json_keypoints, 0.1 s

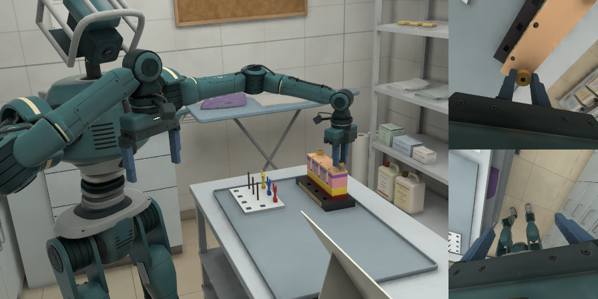R 396 -128 1229, 0 0 -100, 0 -100 0, 110. L 434 610 1003, -2 0 -100, 20 98 0, 26. Base. Camera 1110 -698 1573, -63 70 -33, 75 65 -6
{"right": {"points": [396.3, -128.1, 1349.4, 396.3, -63.1, 1229.4, 396.3, -193.1, 1229.4]}, "left": {"points": [436.0, 609.9, 1123.0, 438.2, 632.5, 1002.9, 428.9, 587.0, 1003.1]}, "base": [0.0, 0.0, 0.000]}

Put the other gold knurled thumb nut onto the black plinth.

{"right": {"points": [396.3, -128.2, 1349.4, 396.3, -63.2, 1229.4, 396.3, -193.2, 1229.3]}, "left": {"points": [436.0, 609.9, 1118.6, 437.4, 628.7, 998.5, 429.7, 590.9, 998.7]}}
